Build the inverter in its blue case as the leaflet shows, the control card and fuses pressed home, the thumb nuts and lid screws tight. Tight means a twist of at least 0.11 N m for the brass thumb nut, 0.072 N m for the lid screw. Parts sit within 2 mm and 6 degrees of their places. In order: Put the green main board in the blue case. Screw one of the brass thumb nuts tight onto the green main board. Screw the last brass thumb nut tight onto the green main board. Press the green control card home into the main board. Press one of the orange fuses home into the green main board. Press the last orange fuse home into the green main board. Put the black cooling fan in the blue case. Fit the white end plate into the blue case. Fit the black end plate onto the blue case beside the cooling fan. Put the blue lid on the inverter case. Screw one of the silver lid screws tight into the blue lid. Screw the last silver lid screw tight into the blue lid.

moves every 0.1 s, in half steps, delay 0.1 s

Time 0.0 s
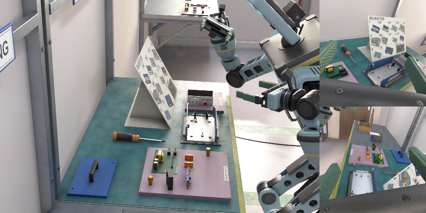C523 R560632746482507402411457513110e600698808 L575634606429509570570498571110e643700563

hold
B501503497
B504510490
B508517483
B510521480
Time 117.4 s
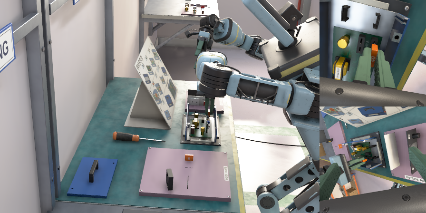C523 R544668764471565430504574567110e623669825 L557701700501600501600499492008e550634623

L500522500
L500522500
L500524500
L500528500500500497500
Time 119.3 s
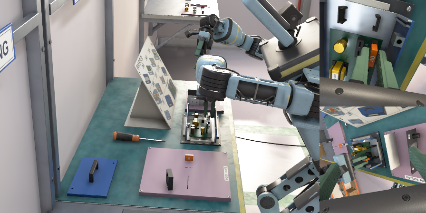C523 R544667764471565430504574567110e623669825 L557702700501600502600499493014e550635623

L489440463500478500500e507462459
L482458431500460500500e510466431
L475482404500444500500e514480405
L473498392498438499500e518492396
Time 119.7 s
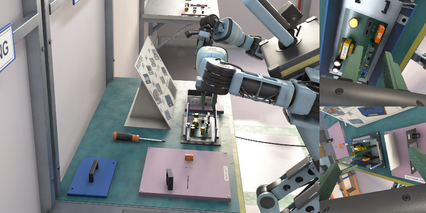C523 R544668764471565430504574567110e623669825 L554692689501600502599499515032e552628609

L471500391498438499500e524498398
L473500392500438500500e531500399
L473500392500438500500e539498402
L473500392500438500500
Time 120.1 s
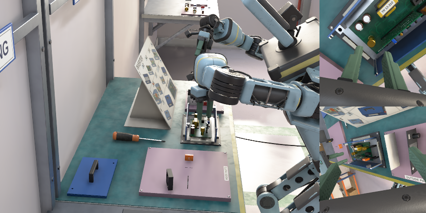C523 R544667764471565430504574567110e623669825 L548692665500600502581499559032e559628586

L473500392497438500500
L471500393497438500500
L471500393498438499500
L473500392500438500500e557508431
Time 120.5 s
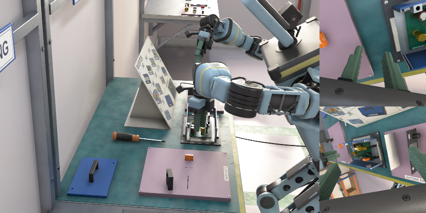C523 R544667764471565430504574567110e623669825 L542692642500600501545499589032e570630568

L473504397499442502500
L480520427497458500500
L490532458498476499500
L496524483
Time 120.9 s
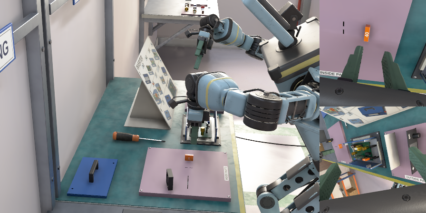C523 R544667764471565430504574567110e623669825 L537695624500600500510500599032e578633559

L498510496499498502500
hold
hold
hold
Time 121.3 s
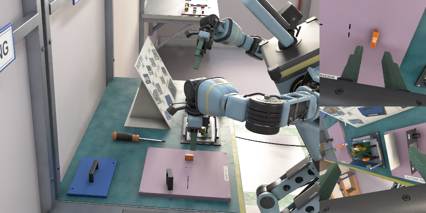C523 R544668764471565430504574567110e623669825 L536697622500600500508500600032e578634558

hold
L489524501
L479548501503498500500
L482554500
L492546501
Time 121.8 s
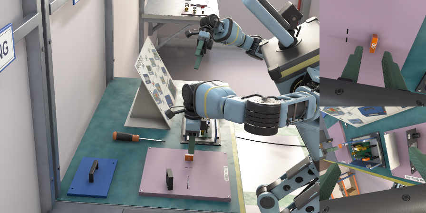C523 R544668764471565430504574567110e623669825 L534704622500600501507499600032e576637559

L500526500
L501508498
L500500500
L500500500500500500468
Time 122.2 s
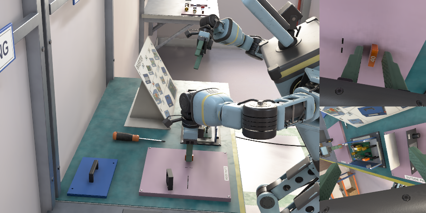C523 R544667764471565430504574567110e623669825 L533709622500600501507499600032e576639559

hold
L500500500
hold
hold
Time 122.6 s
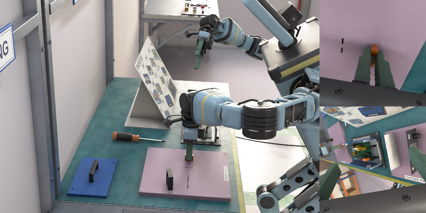C523 R544667764471565430504574567110e623669825 L533709622500600501507499600008e576639559

hold
L500482500
L500462500e503476503
L500440503e506472499
L502426510500504500500e504472501
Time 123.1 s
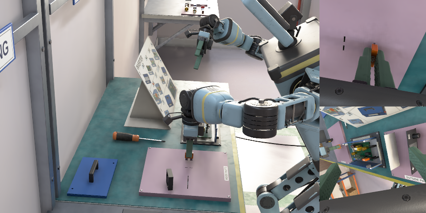C523 R544668764471565430504574567110e623669825 L533703622500600501507499600008e577635559

L509424533500520500500e490468518
L514434561498536499500e474462538
L520458586498550499500
L523484602500558500500
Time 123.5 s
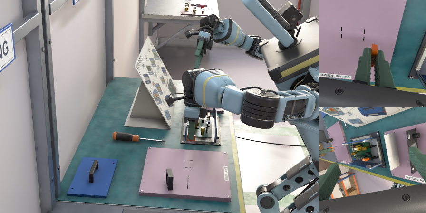C523 R544668764471565430504574567110e623669825 L535688632500600501525500597008e572628566

L524500606501560498500
L523502607501560498500
L523502607500562500500e453492583
L526502607500562500500e457490589
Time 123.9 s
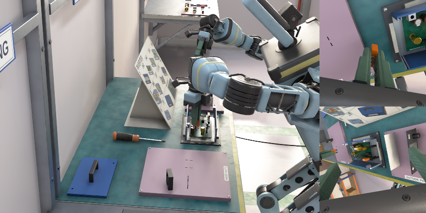C523 R544667764471565430504574567110e623669825 L541688655501600501566499575008e561627583

L524500606500560500500e463494589
L524500606501560498500e468500593
L524500606501562498500e474502595
L524502606502562501500e480504597
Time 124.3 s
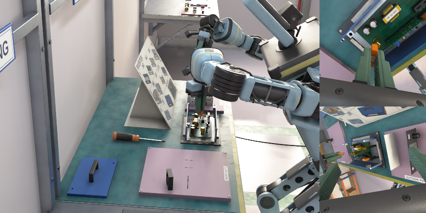C523 R544668764471565430504574567110e623669825 L546688678502600500593498538008e554626604

L523508602502558501500
L522518593500554500500
L514534561500536500500
L506542528502516501500
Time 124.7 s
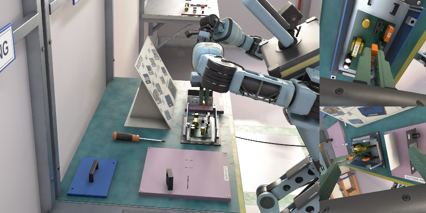C523 R544668764471565430504574567110e623669825 L551690699501600500600499497008e551629623

L502530507503506500500
hold
hold
hold
